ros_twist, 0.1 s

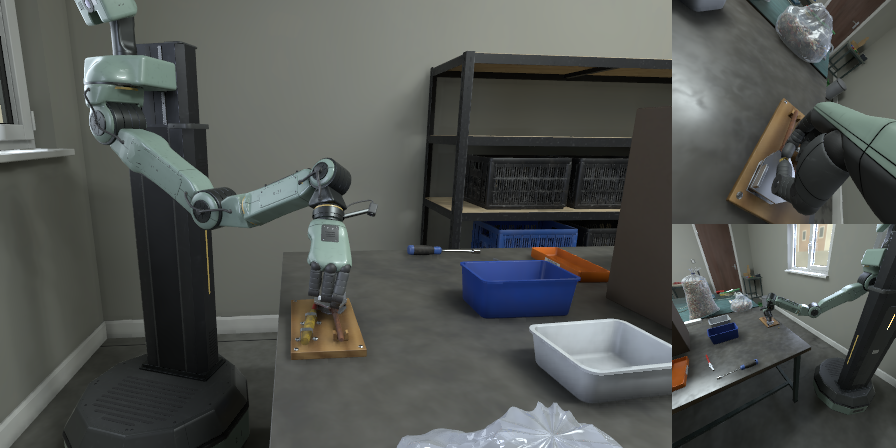R 329 700 30, -3 -10 -99, 95 32 -6, 0, tips 22 44 127, 25 68 130, 8 52 88, -13 49 78. Base. Camera 1058 904 361, -94 -26 -22, -26 96 1

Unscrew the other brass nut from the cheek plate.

twist: {linear: {x: 0.008, y: 0.000, z: -0.004}, angular: {x: -0.01, y: 0.16, z: 1.51}}
gripper: {position: 0.001}
thumb: {thumb_x: 0.000, thumb_y: 0.000, thumb_z: 0.000}
index: {index_x: 0.000, index_y: 0.000, index_z: 0.000}
middle: {middle_x: 0.000, middle_y: 0.009, middle_z: -0.019}
ring: {ring_x: 0.000, ring_y: 0.001, ring_z: -0.020}
cmd_vel: {linear: {x: 0.000, y: 0.000}, angular: {z: 0.00}}
